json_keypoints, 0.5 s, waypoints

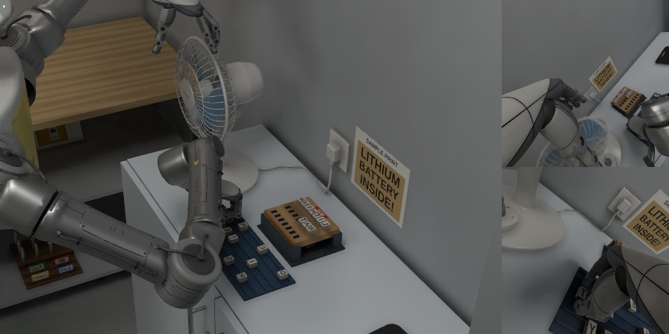R 530 73 825, 0 0 -100, 95 31 0, 14, tips 15 29 134, 17 72 136, 7 47 80, -11 43 71. L 465 144 1248, 0 0 -100, -100 0 0, 104, tips 9 10 133, 25 -112 135, 6 -113 135, -11 -113 131. Base. Camera 355 -1420 1990, 13 82 -56, 99 -16 1
{"right": {"points": [530.4, 72.5, 945.3, 513.9, 67.6, 825.3, 546.5, 78.4, 825.3], "thumb": [15.0, 28.8, 134.2], "index": [16.7, 71.7, 135.9], "middle": [7.1, 47.0, 79.8], "ring": [-10.5, 43.5, 71.3]}, "left": {"points": [465.1, 144.5, 1367.8, 403.0, 144.5, 1247.9, 526.7, 144.5, 1247.7], "thumb": [8.8, 9.9, 133.1], "index": [24.9, -112.5, 134.8], "middle": [6.5, -112.6, 135.3], "ring": [-11.4, -113.3, 131.3]}, "base": [0.0, 0.0, 0.000]}

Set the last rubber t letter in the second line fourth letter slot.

{"right": {"points": [530.2, 72.2, 945.2, 518.7, 69.0, 825.2, 541.6, 76.6, 825.2], "thumb": [16.3, 34.9, 134.2], "index": [17.2, 61.8, 135.0], "middle": [7.0, 47.0, 79.8], "ring": [-10.6, 43.6, 71.4]}, "left": {"points": [465.1, 144.5, 1367.7, 403.0, 144.6, 1247.9, 526.7, 144.6, 1247.6]}, "base": [0.1, 0.0, 0.000]}
